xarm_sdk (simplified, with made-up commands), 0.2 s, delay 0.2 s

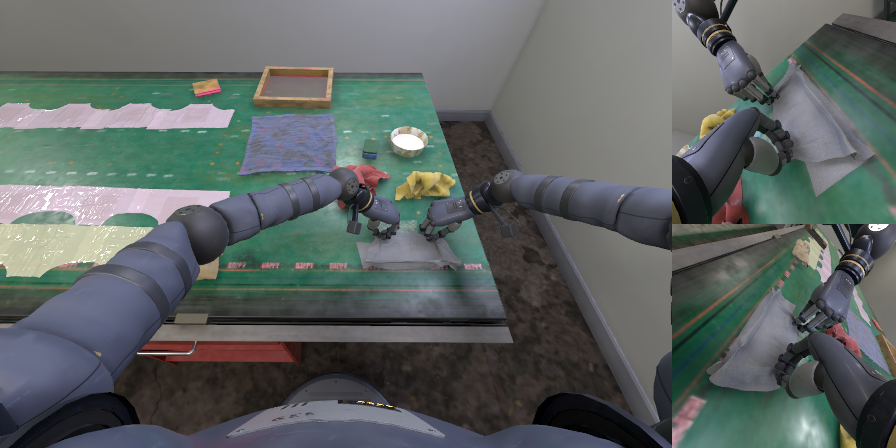R 525 -269 864, 1 4 -100, 4 100 4, 0, tips 16 43 122, 23 56 124, 6 54 123, -10 42 58, -22 41 53. L 531 -125 863, 1 -3 -100, -4 100 -3, 0, tips 15 -41 122, 23 -54 124, 6 -54 123, -10 -42 57, -22 -41 52. Base. Head 0 55. Camera 120 1 1501, 57 0 -82, 0 -100 0
right.set_servo_cartesian([524.5, -268.9, 864.2, 178.0, 0.4, 177.8])
right.set_gripper_position(0)
right.move_thumb(15.7, 42.9, 121.9)
right.move_index(23.0, 55.6, 123.8)
right.move_middle(5.8, 54.0, 122.5)
right.move_ring(-10.2, 42.5, 58.2)
right.move_little(-22.0, 40.9, 52.7)
left.set_servo_cartesian([531.1, -125.2, 863.3, -178.0, 0.2, -178.0])
left.set_gripper_position(0)
left.move_thumb(14.9, -40.9, 122.2)
left.move_index(22.9, -53.9, 123.7)
left.move_middle(5.7, -54.4, 123.1)
left.move_ring(-10.0, -42.4, 57.2)
left.move_little(-21.9, -40.9, 52.1)
base.move(0.0, 0.0, 0.0)
head.move(0.0, 55.0)

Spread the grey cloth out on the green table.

right.set_servo_cartesian([524.3, -265.4, 859.5, 177.9, 0.1, 177.9])
right.move_thumb(17.6, 56.2, 116.1)
right.move_index(22.0, 49.2, 121.8)
right.move_middle(5.8, 50.0, 121.2)
right.move_ring(-10.2, 43.0, 56.3)
right.move_little(-21.8, 41.3, 51.8)
left.set_servo_cartesian([531.2, -128.5, 859.2, -178.1, 0.1, -178.0])
left.set_gripper_position(3)
left.move_thumb(16.9, -55.9, 116.2)
left.move_index(21.9, -48.0, 121.8)
left.move_middle(5.3, -48.4, 120.4)
left.move_ring(-10.1, -42.7, 56.5)
left.move_little(-21.8, -41.3, 51.6)
